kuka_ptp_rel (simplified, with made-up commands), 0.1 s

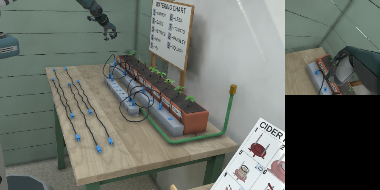R joints 11 55 72 11 3, 787 -127 1044, 9 1 -100, 97 -23 9, 9, tips 17 30 106, 18 64 108, 6 43 74. Torso joints 771. Base. Camera -662 -1162 1427, 81 43 -39, 49 -87 6

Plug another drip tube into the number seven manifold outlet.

PTP_REL {A1 0.52, A2 -3.18, A3 7.45, A4 -4.38, A5 3.97}
GRIP(9.1)
